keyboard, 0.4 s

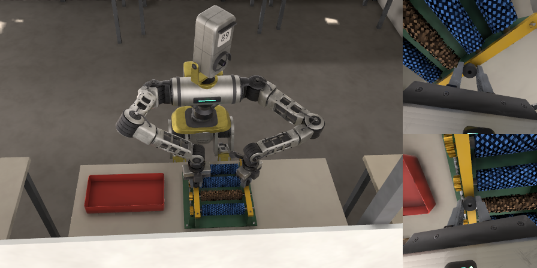R 24 1429 969, 0 100 0, 98 0 18, 27. L 242 1429 984, 0 100 0, 74 0 68, 28. Base. Camera 2346, 2 75 66, 100 -3 0

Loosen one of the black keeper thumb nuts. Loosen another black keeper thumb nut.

R> a1 q48 x27 L> s1 q48 x28
